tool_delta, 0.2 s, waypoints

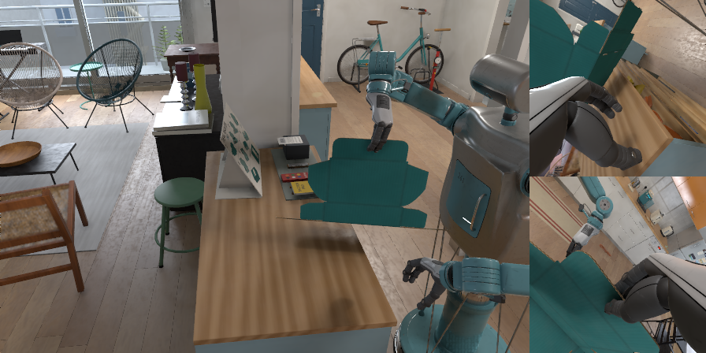R 286 467 958, -17 98 1, -5 0 -100, 0, tips 16 42 124, 22 53 125, 4 52 126. L 364 748 705, -35 93 11, 4 13 -99, 62, tips 15 -8 124, 21 -85 125, 4 -85 125. Base. Camera 1737, -1 50 86, 100 2 0

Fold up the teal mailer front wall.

R498485500504500525500t504540475i497476487m501484490 L500500500500500499499t500500501i500500500m500500500 B500499501
